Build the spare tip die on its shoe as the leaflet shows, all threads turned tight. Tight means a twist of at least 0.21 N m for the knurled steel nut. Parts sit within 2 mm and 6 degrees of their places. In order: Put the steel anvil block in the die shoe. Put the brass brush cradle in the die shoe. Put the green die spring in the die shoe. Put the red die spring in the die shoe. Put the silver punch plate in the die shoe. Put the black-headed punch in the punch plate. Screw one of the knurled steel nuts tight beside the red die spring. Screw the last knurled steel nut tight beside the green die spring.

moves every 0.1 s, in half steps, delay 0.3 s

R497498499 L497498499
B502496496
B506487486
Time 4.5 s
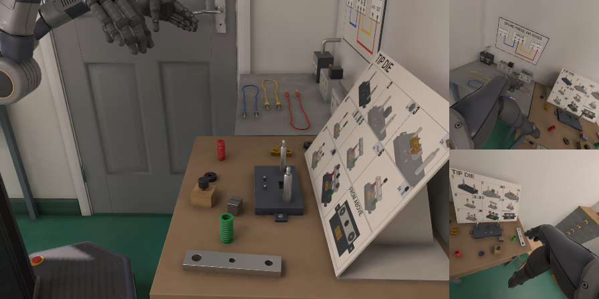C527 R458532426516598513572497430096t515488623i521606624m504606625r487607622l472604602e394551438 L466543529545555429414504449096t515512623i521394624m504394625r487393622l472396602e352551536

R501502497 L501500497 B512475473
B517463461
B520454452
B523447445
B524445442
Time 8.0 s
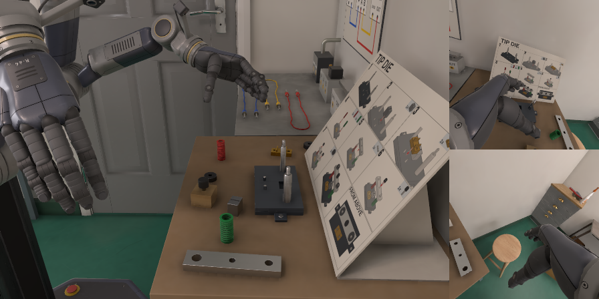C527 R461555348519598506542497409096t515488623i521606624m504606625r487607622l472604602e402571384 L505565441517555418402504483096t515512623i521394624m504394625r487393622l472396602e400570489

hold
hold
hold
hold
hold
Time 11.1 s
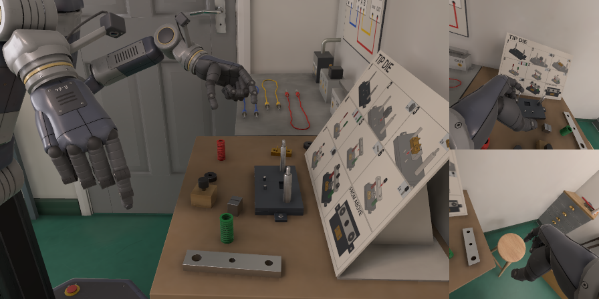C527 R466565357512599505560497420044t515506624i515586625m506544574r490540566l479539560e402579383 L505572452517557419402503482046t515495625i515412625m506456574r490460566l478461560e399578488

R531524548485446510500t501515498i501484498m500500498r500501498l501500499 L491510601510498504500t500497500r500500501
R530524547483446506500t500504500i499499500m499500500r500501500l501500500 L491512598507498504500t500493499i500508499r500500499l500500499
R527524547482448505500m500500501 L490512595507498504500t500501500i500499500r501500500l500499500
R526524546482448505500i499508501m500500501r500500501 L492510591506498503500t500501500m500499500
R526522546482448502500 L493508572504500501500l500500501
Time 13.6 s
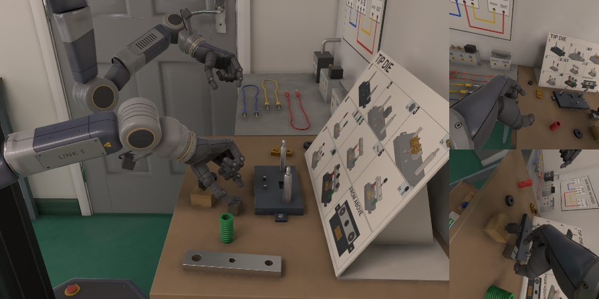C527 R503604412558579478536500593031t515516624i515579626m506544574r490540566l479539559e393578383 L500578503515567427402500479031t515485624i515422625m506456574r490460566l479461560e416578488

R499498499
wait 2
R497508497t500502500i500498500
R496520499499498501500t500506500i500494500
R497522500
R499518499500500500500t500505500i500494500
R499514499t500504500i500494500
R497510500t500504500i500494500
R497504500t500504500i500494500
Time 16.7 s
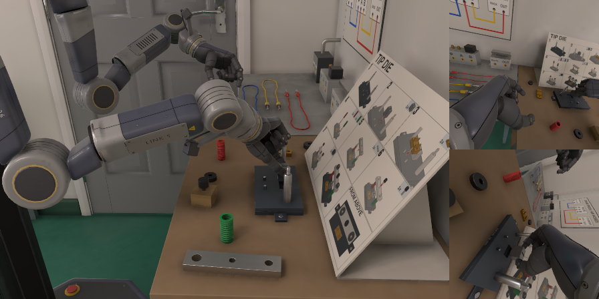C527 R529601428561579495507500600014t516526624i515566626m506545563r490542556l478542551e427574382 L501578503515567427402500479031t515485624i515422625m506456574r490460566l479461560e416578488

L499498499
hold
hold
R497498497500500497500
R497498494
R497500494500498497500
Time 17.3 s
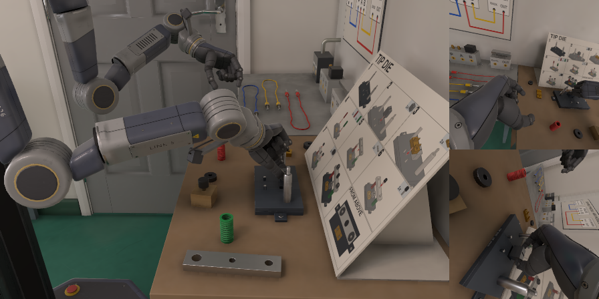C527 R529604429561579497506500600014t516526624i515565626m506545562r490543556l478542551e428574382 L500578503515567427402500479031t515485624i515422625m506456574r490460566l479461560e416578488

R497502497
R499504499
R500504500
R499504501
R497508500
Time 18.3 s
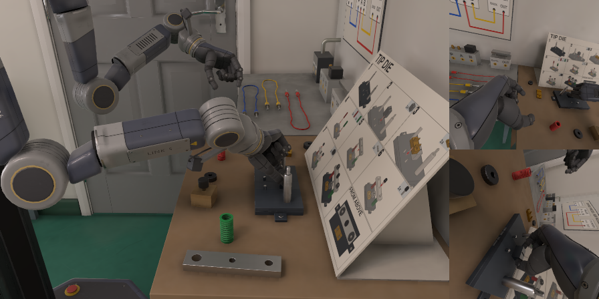C527 R529607429563578497505500600014t515526624i515566626m506545562r490543556l478542551e426575382 L500578503515567427402500479031t515485624i515422625m506456574r490460566l479461560e416578488

Rt501513497i502486496
R499498499t501504499i501495499
R499482499499502501500t500499500i500501500
R499460499500506503500t500498500i500502500
R500430506502518513500t499497500i500503500
R503412511504532525500t500493500i500508500m500499503r500499502l500499501
R505412518507540531500t500485500i500515500m500499507r500496504l501497503
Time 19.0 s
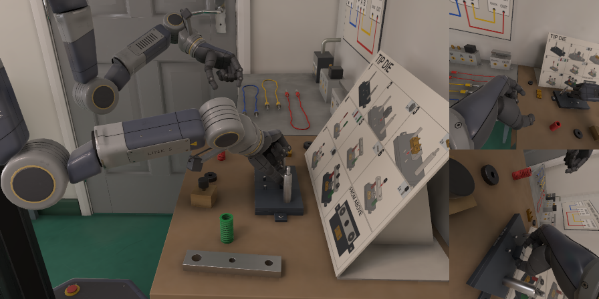C527 R529606428562578496505501600016t515525624i515567626m506545562r490543556l478542551e426575382 L500578503515567427402500479031t515485624i515422625m506456574r490460566l479461560e416578488

R507420525510544534500t500482500i500519499m500499508r500499505l500499504
R507430534512546534500m500500506r500499503l500499503
R508442541515546531500m500500505r500501504l501499505
R507456548519546529500
R507466551521546528500t501500500r500501503l501500504
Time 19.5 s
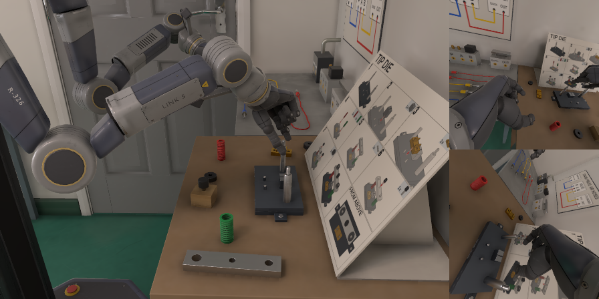C527 R530585432540590485534500594038t514511624i515583626m506543569r490541559l478540554e439569387 L500578503515567427402500479031t515485624i515422625m506456574r490460566l479461560e416578488

R507478554522544526500r500500502l500500502
R509488555525544523500
R507498554528546520500r500499501
R506506552529546519500
R505516551532544516500r500499501
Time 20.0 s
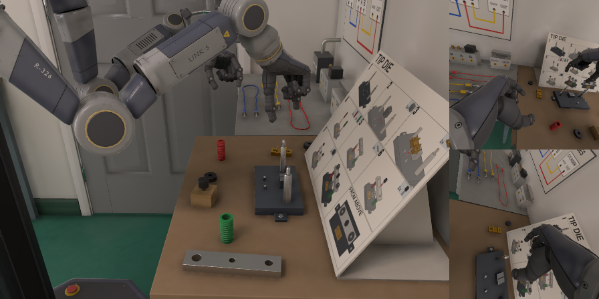C527 R531575446508599492570500571047t515504624i515590625m506543574r490542564l479539559e451559398 L500578503515567427402500479031t515485624i515422625m506456574r490460566l479461560e416578488

R504524548532544513500
R503536544533544512500
R501548537534546507500
R499560527534546505500
R498568520535544503500
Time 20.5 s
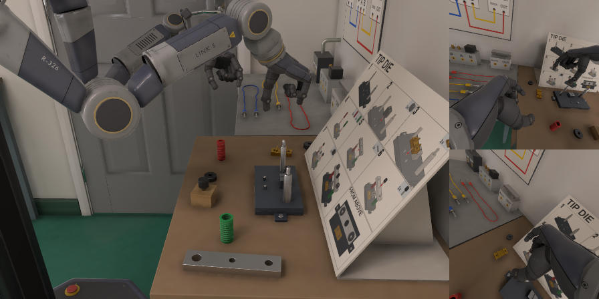C527 R533578462492598520594500535047t515505624i515590625m506543574r490540566l479539560e450557406 L500578503515567427402500479031t515485624i515422625m506456574r490460566l479461560e416578488

R498578514534542499500
R495582509531540496500
R494568503523530496500
R496548499513518498500
R499524499507508498500
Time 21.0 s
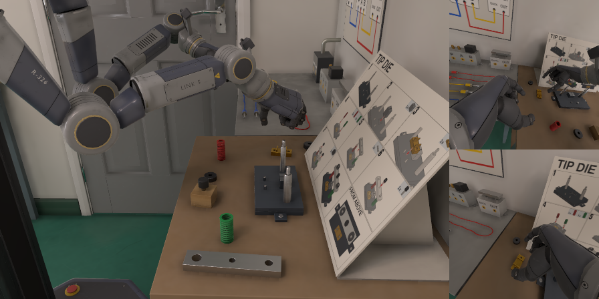C527 R534595471503586552600500494047t515505624i515590625m506543574r490540566l479539560e438565407 L500578503515567427402500479031t515485624i515422625m506456574r490460566l479461560e416578488

R499506499
hold
hold
hold
hold
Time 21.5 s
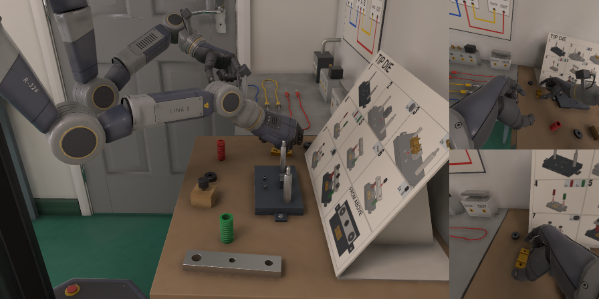C527 R534606472513579560598500478047t515505624i515590625m506543574r490540566l479539560e433568406 L500578503515567427402500479031t515485624i515422625m506456574r490460566l479461560e416578488

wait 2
R500510497t500505500i500493500
R501522496
R501524496t500505500i500493500
R500518497t500504500i500494500
R499514499t500504500i500495500
R497512497t500504500i500495500
Rt500504500i500495500
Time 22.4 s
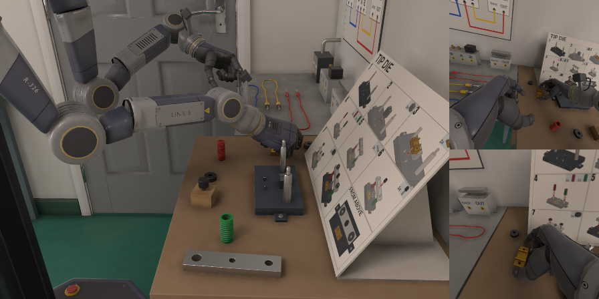C527 R534610471513579560598500479039t515509624i515583625m506543574r490540566l479539560e433568406 L500578503515567427402500479031t515485624i515422625m506456574r490460566l479461560e416578488

Rt500504500i500501500
Rt500505500i501495500
Rt500511499i501488499m500500497r500500497l501500498
Rt501516498i502482497l501500497
Rm500500497r500500497
Rt501518497i502482497m500500497r500500497l501500497
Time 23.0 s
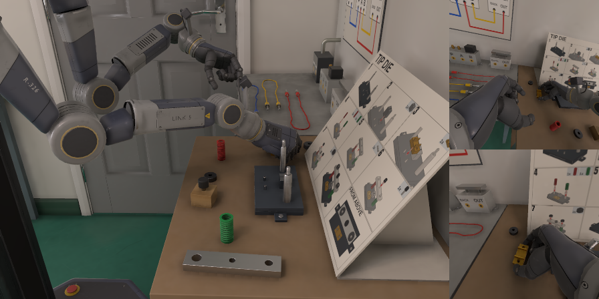C527 R534613471513579560598500479032t515514624i515578625m506543574r490540566l479539560e433568406 L500578503515567427402500479031t515485624i515422625m506456574r490460566l479461560e416578488

Rm500500497r500500497
R499496499m500500497r500500497l500500498
R499482499500502500500t500518497m500500497r500500497l500500498
R499460499500508500500
R494434495500520500500m500500497r500501498l500501498
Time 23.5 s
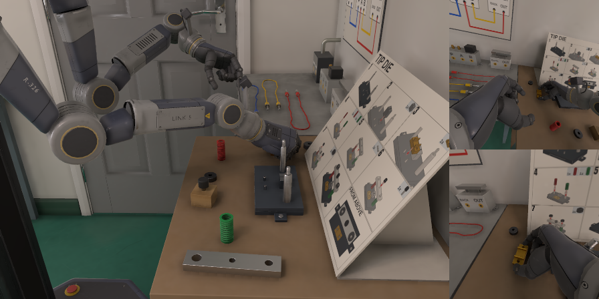C527 R534613471513579560598500479030t516515624i515576625m506543569r490540561l480539555e433568406 L500578503515567427402500479031t515485624i515422625m506456574r490460566l479461560e416578488

R488416486500534500500t501515497i501485496
R484412474500544500500t501509498i501492498m500501498r499501498
R480418462500550500500t499493503i498507503m500500510r500499508l500499507
R486450471500534500500t499494503i498508504r500499509
Rt499497503i499504503
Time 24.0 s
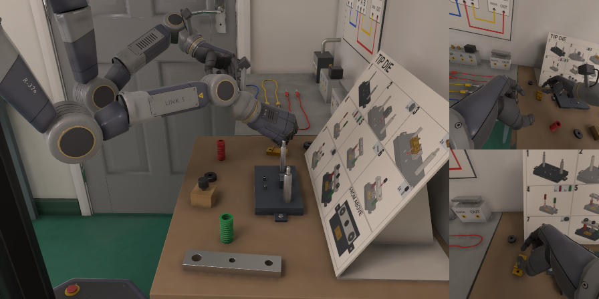C527 R534600470522579558593500464003t516533621i517558622m507543564r491541558l479540552e430568408 L500578503515567427402500479031t515485624i515422625m506456574r490460566l479461560e416578488

Rt500504501
Rt500505500i500496500
Rt500506500i500495500
Rt499505500i500495500
Rt500504500i501495500
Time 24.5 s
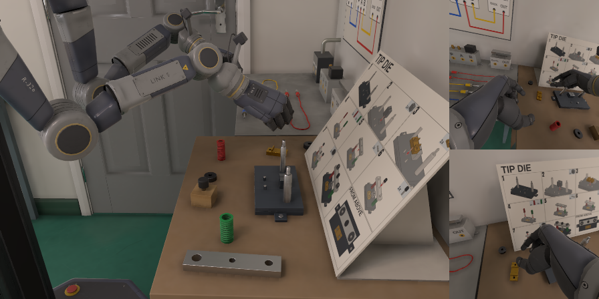C527 R532589464535579551582500443007t515531625i516562625m507543574r490540566l479539559e428568411 L500578503515567427402500479031t515485624i515422625m506456574r490460566l479461560e416578488

Rt500505500i501495500
R497500500t500495500i500503500
R498512511500494500500t500486500i499514500
R498528523500486500500t500478500i499523500
R498552528500472497500t500474500i499526500
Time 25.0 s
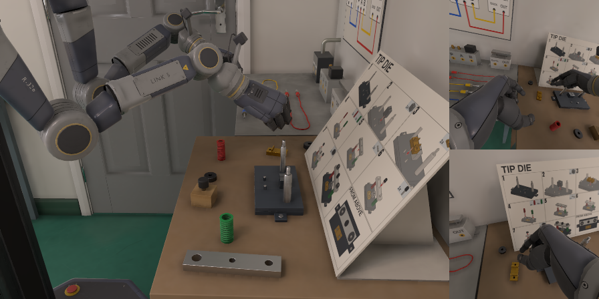C527 R532589464535579551582500443000t515539624i516555626m507543574r490540566l479539559e428568411 L500578503515567427402500479031t515485624i515422625m506456574r490460566l479461560e416578488

R498568528500462497500t500479500i499521500
R499564516499470499500
R500546506500482500500
R497524500
hold
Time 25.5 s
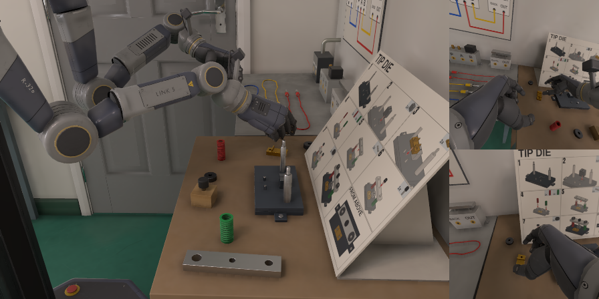C527 R531600471525579556592499460039t515510625i515584626m507543574r490540566l479539559e429569409 L500578503515567427402500479031t515485624i515422625m506456574r490460566l479461560e416578488

hold
hold
hold
R499508499t500503500i500498500
R500518500500500497500
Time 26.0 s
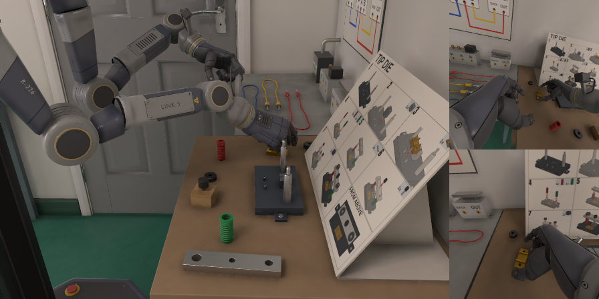C527 R531606472520579558595499468047t515505625i515589626m507543574r490540566l479539559e429569407 L500578503515567427402500479031t515485624i515422625m506456574r490460566l479461560e416578488

R500518500t500503500i500498500
R499516499t500503500i500497500
R499512499t500503500
R499512499t500503500i500498500
R499508499t500503500i500497500
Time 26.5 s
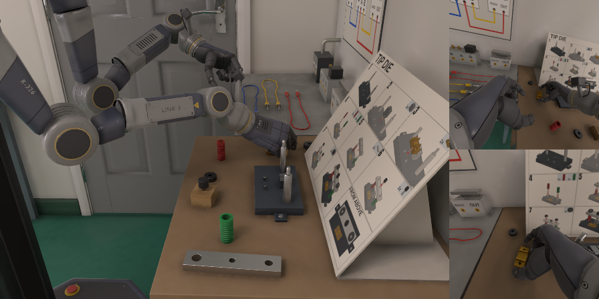C527 R532610472521579558595498468043t515507625i515587626m507543574r490540566l479539559e429569407 L500578503515567427402500479031t515485624i515422625m506456574r490460566l479461560e416578488

R499506499t500503500
Rt500503500i500497500
Rt500503500i500496500
Rt499503500i500496500
Rt499504500i500495500
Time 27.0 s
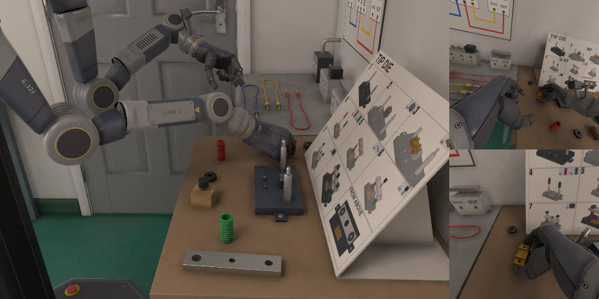C527 R532613472521579558595498468036t515512625i515582626m507543574r490540566l479539559e429569408 L500578503515567427402500479031t515485624i515422625m506456574r490460566l479461560e416578488

Rt500499500i500494500
Rt500503499i501495499
Rt500510498i501490498m500500498r500501498l500501498
Rt501519497i502485497m500500497r500500497l501500497
Ri502484497m500500497r500500497l501501497
Rt501519497i502482497m500500497r500500497l501501498
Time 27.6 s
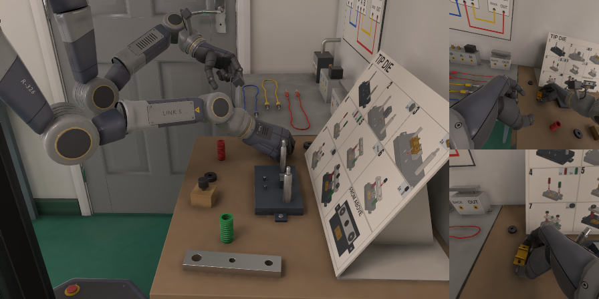C527 R532613472521579558595498468032t515513624i515577626m507543574r490540566l479539559e429569408 L500578503515567427402500479031t515485624i515422625m506456574r490460566l479461560e416578488

Rm500500497r500500497l500500498
Rm500500497r500500497l500500498
Rm500500497r500500497l500500498
hold
Rm500500497r500501497l500501498
R497496497
R497482497500502500500m500500497l500501498
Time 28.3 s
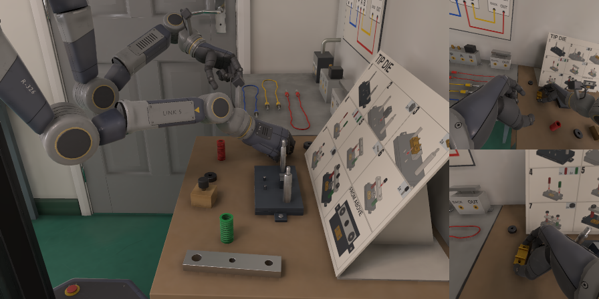C527 R532613472521579558595498468030t515515624i515576625m507544567r491540559l479540554e429569408 L500578503515567427402500479031t515485624i515422625m506456574r490460566l479461560e416578488

R497462497500506500500t502519497m500501498r499501499
R497438494500516500500
R493420488500528500500
R486410476500540500500r500502499l500501500
R483412462500548500500
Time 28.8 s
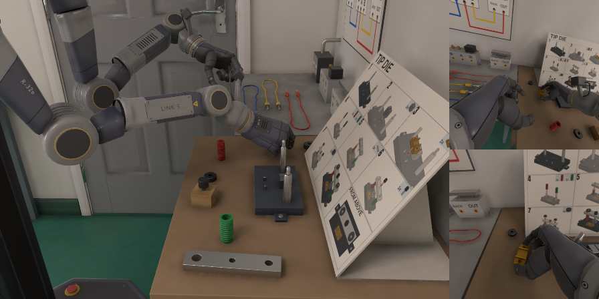C527 R531607472523579557593498464031t515515624i515576625m507544563r490541557l478541551e429569408 L500578503515567427402500479031t515485624i515422625m506456574r490460566l479461560e416578488

R480428445501550501500
R477446434501552501500
R473468426500554500500
R472484422500554500500
R472500419500554500500
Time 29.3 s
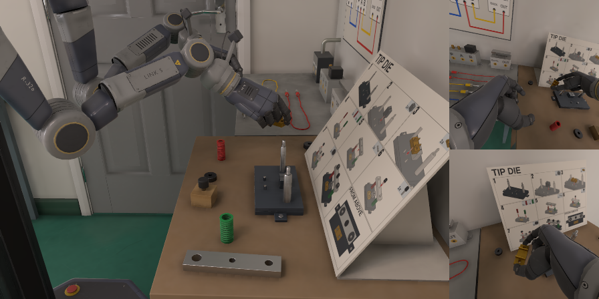C527 R528586461543579544572499430031t515515624i515576625m507545563r490543556l478542551e426569412 L500578503515567427402500479031t515485624i515422625m506456574r490460566l479461560e416578488

R473512420500552500500
R473532423500552500500
R476552429499552501500
R483568448499544501500
R489574468500536500500
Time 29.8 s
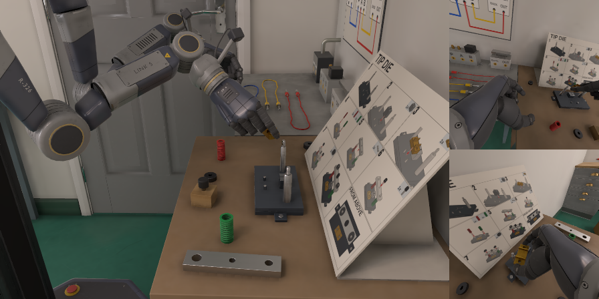C527 R522585439559578518529500404031t515515624i515576625m507545563r490543556l478542551e423569413 L500578503515567427402500479031t515485624i515422625m506456574r490460566l479461560e416578488

R494562483500524500500
R496542493500514500500
R497520497
hold
hold
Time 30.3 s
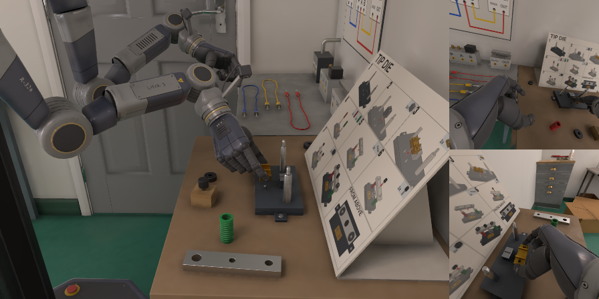C527 R519603429562579497496499400031t515515624i515576625m507545563r490543556l478542551e424569414 L500578503515567427402500479031t515485624i515422625m506456574r490460566l479461560e416578488

hold
R500498500501500501500
R501498501501502501500
hold
R497500500
R497504500
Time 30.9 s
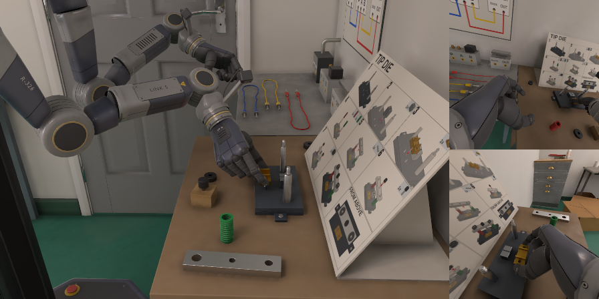C527 R519605429561579497494500400031t515515624i515576625m507545563r490543556l478542551e425568414 L500578503515567427402500479031t515485624i515422625m506456574r490460566l479461560e416578488

R499506499
R499506499
R499508499
R499510499
R499510499t503518497
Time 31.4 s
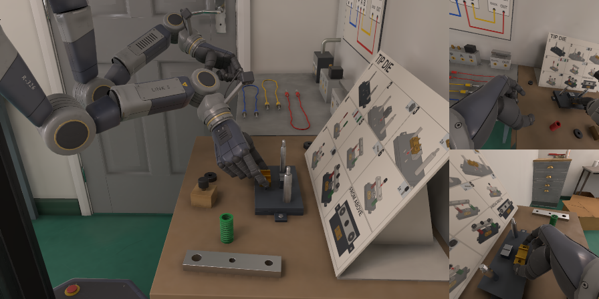C527 R519606429561579496494500400031t515515624i515576625m507545563r490543556l478542551e426568415 L500578503515567427402500479031t515485624i515422625m506456574r490460566l479461560e416578488

R499506499
R496502499
hold
R499500499
hold
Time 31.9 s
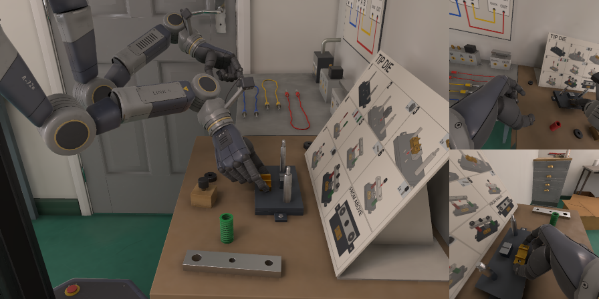C527 R519608429561579496494500400031t516515624i515576626m507545563r490543556l478542551e426568415 L500578503515567427402500479031t515485624i515422625m506456574r490460566l479461560e416578488

R499498499
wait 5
Rt501517498i501483497
Rt500508499i500492499
R499494499t500499500i501500500
R499478499t500498500i500502500
R496460493500498500500t500497500i500503500
R483448471500486497500t500496500i500506500m500500501r500499501l500500501
R468446443500474494500m500499505r500498504l501498503
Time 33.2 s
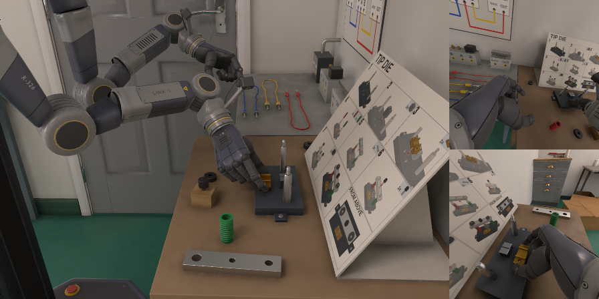C527 R519608429561579496494500400032t516514624i515577626m507545563r490543556l478542551e426568415 L500578503515567427402500479031t515485624i515422625m506456574r490460566l479461560e416578488

R456456418501466490500t499498500m500500506r500499503l501497504
R451470403502458489500m500500506r500498506l500499504
R450480396502454489500m500500506r500500504l500500503
R448486397502454489500r500500504l500500503
R450498404504460490500r500500502
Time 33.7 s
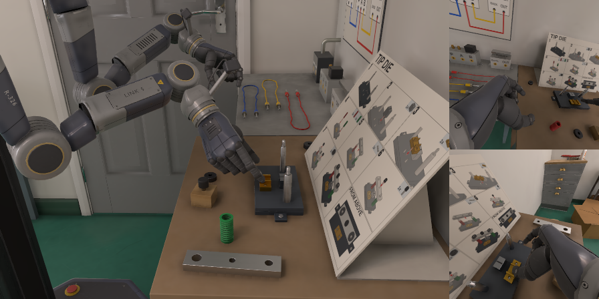C527 R514596419564577507511500401039t516510624i515583626m507544567r490542559l479540554e414576401 L500578503515567427402500479031t515485624i515422625m506456574r490460566l479461560e416578488

R456512415504466490500m500500501r500500502l500500502
R470524444503478491500r500500502
R485530472501488496500r500499501l501500501
R495522490r500499501
Rl501499501
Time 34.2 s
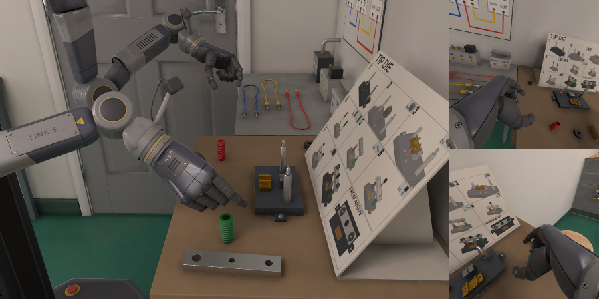C527 R501594393562570535549501413040t515509624i515584626m507544573r490541564l478540558e385575369 L500578503515567427402500479031t515485624i515422625m506456574r490460566l479461560e416578488

R497500500
hold
hold
hold
hold
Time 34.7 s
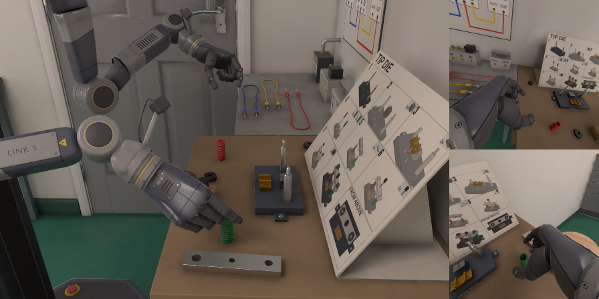C527 R499599390561569539554500416040t515509624i515584626m507544574r490540566l479539560e380573365 L501578503515567427402500479031t515485624i515422625m506456574r490460566l479461560e416578488

hold
R499500501
hold
R499500501
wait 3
R499506499t500505500i500495500
R499512499e501498493
R497514500t500505500i500495500
R499512501t500504500i500495500
